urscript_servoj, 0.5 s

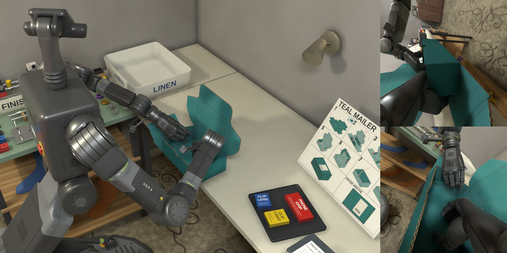R joints 31 20 -33 91 59 -77 -44, 455 -61 770, 1 3 -100, 23 97 3, 43, tips 16 17 124, 22 74 125, 5 75 125, -12 77 121, -27 79 109. L joints 45 48 -75 111 29 -30 -30, 467 101 784, 70 2 -71, 0 100 3, 0, tips 13 -39 124, 21 -49 124, 3 -53 126, -13 -55 122, -27 -83 109. Torso joints 285. Base. Camera -191 -1135 1894, 39 69 -60, 86 -51 -2
servoj([0.5470, 0.3443, -0.5725, 1.5943, 1.0219, -1.3354, -0.7652]) # right
rq_move(142) # right
set_thumb([0.016, 0.017, 0.124]) # right
set_index([0.022, 0.074, 0.125]) # right
set_middle([0.005, 0.075, 0.125]) # right
set_ring([-0.012, 0.077, 0.121]) # right
set_little([-0.027, 0.079, 0.109]) # right
servoj([0.7906, 0.8386, -1.3088, 1.9329, 0.5059, -0.5274, -0.5161]) # left
rq_move(255) # left
set_thumb([0.013, -0.039, 0.124]) # left
set_index([0.021, -0.049, 0.124]) # left
set_middle([0.003, -0.053, 0.126]) # left
set_ring([-0.013, -0.055, 0.122]) # left
set_little([-0.027, -0.083, 0.109]) # left
set_torso([0.285])
set_base([0.000, 0.000, 0.0000])

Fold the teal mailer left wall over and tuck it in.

servoj([0.5316, 0.3448, -0.5796, 1.5713, 1.0102, -1.3191, -0.7839]) # right
rq_move(143) # right
set_thumb([0.015, 0.019, 0.124]) # right
set_index([0.021, 0.075, 0.126]) # right
set_middle([0.004, 0.077, 0.125]) # right
set_little([-0.027, 0.080, 0.109]) # right
servoj([0.7798, 0.8455, -1.2900, 1.9448, 0.4808, -0.5251, -0.5069]) # left
set_thumb([0.023, -0.088, 0.088]) # left
set_index([0.019, -0.023, 0.108]) # left
set_middle([0.006, -0.033, 0.114]) # left
set_ring([-0.011, -0.045, 0.118]) # left
set_little([-0.027, -0.076, 0.109]) # left
set_base([0.000, 0.000, 0.0006])
